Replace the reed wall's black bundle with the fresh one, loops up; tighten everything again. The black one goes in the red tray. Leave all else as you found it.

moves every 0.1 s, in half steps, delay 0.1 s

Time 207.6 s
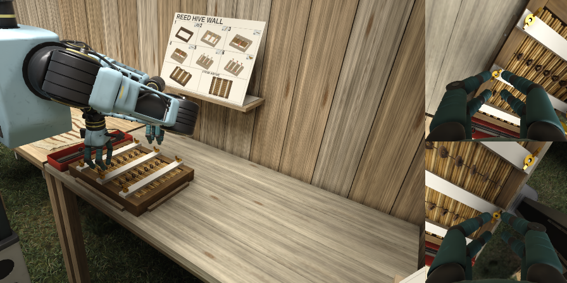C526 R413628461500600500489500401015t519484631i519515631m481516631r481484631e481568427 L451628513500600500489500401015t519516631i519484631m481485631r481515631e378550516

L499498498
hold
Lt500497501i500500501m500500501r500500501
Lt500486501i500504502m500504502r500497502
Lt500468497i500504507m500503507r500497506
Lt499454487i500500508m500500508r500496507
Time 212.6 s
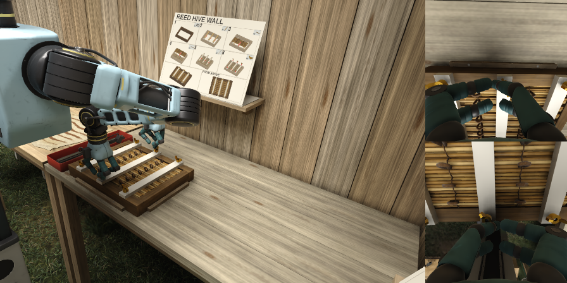C526 R413637456500600500581500441000t502502632i519513606m481512605r481488606e481563430 L451637518500600500581500441000t501497631i519487605m481488605r481513606e379556513

R459500533 L536500461
R478500548t499496502 L514498445t500503501
R506500551t499495502 L486498447
R533500541t500496502 L462498459t499504502
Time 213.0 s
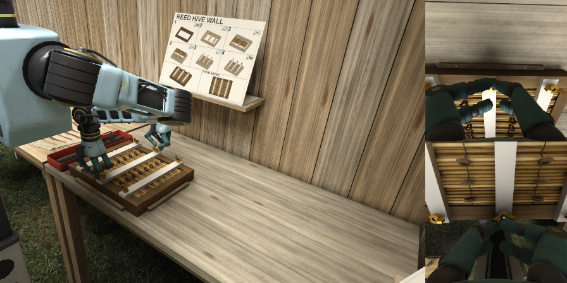C526 R408638462500600499581499441000t501501632i519513606m481512605r481488606e477564435 L455637511500600500581500441000t502498632i519487605m481488605r481513606e383556510

R548500518t500496501 L450500481
R552500491 L446500506t498502501e459486538
R539500466 L457500529
R519500450t500502499 L478498548t499498499
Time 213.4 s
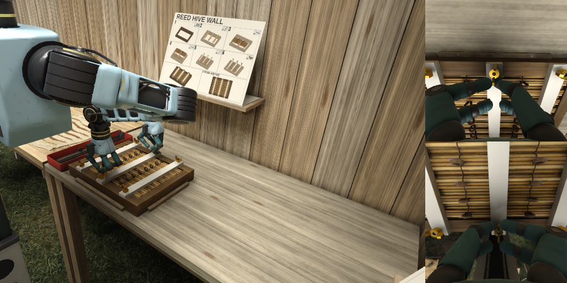C526 R416638463500600500581500441003t501494634i519513606m481512605r481488606e482562430 L447638510501600500581500441001t500504634i519487605m481488605r481513606e376554516

R493500447 L505498552t500496498
R467502450 L532500544
R448500471t498504498 L547500521t500497498
R442500501t498503498 L551500494
